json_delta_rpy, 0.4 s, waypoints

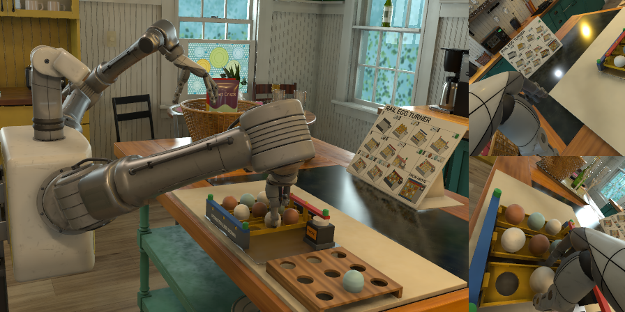R 572 -115 72, 0 0 -100, 50 87 0, 32, tips 13 17 134, 16 84 136, 7 48 78, -11 44 70. L 543 360 296, 0 0 -100, -94 34 0, 104, tips 9 10 133, 25 -112 135, 6 -113 135, -11 -113 131. Base. Camera -71 -1136 561, 44 86 -27, 89 -44 4

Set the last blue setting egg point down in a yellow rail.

{"right": {"position": {"x": 0.5, "y": -1.4, "z": 13.2}, "thumb": {"thumb_x": 0.2, "thumb_y": -0.6, "thumb_z": 0.0}, "index": {"index_x": -0.1, "index_y": 0.1, "index_z": 0.0}, "middle": {"middle_x": 0.0, "middle_y": -0.6, "middle_z": 2.0}, "ring": {"ring_x": 0.0, "ring_y": -0.3, "ring_z": 1.3}}, "left": {"position": {"x": -0.1, "y": -0.2, "z": 0.1}}}
